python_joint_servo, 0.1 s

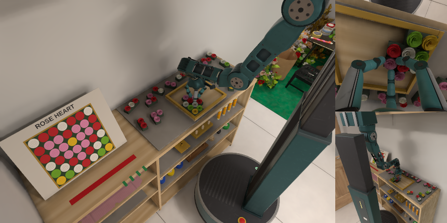R joints 7 13 72 -35 -105 -62, 400 -103 819, 0 0 -100, 62 78 0, 30, tips 0 -25 153, 18 11 152, -21 12 153. Torso joints 801. Base. Camera 129 765 1731, 29 -58 -76, -89 -45 0
arm.servo_j([0.130, 0.222, 1.250, -0.608, -1.827, -1.081])
arm.gripper.move(0.030)
arm.move_thumb(0.000, -0.025, 0.153)
arm.move_index(0.018, 0.011, 0.152)
arm.move_middle(-0.021, 0.012, 0.153)
torso.move(0.801)
base.move(0.000, 0.000, 0.000)

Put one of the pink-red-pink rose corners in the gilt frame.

arm.servo_j([0.130, 0.217, 1.285, -0.612, -1.850, -1.098])
arm.gripper.move(0.035)
arm.move_thumb(0.000, -0.027, 0.153)
arm.move_index(0.022, 0.013, 0.152)
arm.move_middle(-0.023, 0.013, 0.153)
